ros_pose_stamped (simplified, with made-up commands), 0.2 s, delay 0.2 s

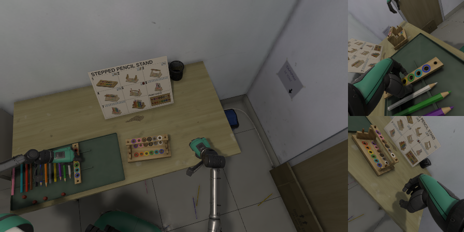R 607 -219 899, 10 -7 -99, 62 78 1, 24, tips 15 27 124, 21 66 125, 4 66 126, -13 67 122, -28 69 110. L 363 344 781, 8 -11 -99, -60 79 -14, 14, tips 15 -25 124, 16 -66 125, 6 -43 67, -10 -40 59, -21 -40 54. Base. Camera 271 -228 1937, 41 16 -90, 37 -93 1
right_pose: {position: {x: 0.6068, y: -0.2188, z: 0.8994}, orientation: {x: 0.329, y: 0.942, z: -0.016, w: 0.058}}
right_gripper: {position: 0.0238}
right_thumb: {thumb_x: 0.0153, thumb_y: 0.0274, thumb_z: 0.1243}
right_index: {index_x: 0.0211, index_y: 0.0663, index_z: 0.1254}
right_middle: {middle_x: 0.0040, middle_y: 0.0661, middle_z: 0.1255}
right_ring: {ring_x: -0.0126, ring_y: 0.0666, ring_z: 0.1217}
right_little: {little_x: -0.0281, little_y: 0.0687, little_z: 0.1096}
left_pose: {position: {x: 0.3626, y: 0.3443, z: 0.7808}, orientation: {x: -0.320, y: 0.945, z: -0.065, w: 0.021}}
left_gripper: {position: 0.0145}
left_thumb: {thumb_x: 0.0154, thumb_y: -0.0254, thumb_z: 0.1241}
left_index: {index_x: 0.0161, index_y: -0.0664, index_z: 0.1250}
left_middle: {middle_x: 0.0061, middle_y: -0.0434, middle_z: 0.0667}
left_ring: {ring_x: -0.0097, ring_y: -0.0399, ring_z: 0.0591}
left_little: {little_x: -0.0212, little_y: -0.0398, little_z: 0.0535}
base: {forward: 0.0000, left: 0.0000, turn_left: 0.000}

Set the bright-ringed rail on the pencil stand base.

right_pose: {position: {x: 0.6068, y: -0.2191, z: 0.8995}, orientation: {x: 0.329, y: 0.942, z: -0.016, w: 0.058}}
right_gripper: {position: 0.0240}
right_thumb: {thumb_x: 0.0156, thumb_y: 0.0275, thumb_z: 0.1242}
right_index: {index_x: 0.0212, index_y: 0.0664, index_z: 0.1254}
right_ring: {ring_x: -0.0125, ring_y: 0.0658, ring_z: 0.1218}
right_little: {little_x: -0.0280, little_y: 0.0688, little_z: 0.1096}
left_pose: {position: {x: 0.3919, y: 0.2921, z: 0.8463}, orientation: {x: -0.313, y: 0.947, z: -0.069, w: 0.025}}
left_gripper: {position: 0.0002}
left_thumb: {thumb_x: 0.0163, thumb_y: -0.0357, thumb_z: 0.1220}
left_index: {index_x: 0.0171, index_y: -0.0569, index_z: 0.1226}
left_middle: {middle_x: 0.0061, middle_y: -0.0444, middle_z: 0.0629}
left_ring: {ring_x: -0.0097, ring_y: -0.0408, ring_z: 0.0573}
left_little: {little_x: -0.0212, little_y: -0.0408, little_z: 0.0515}
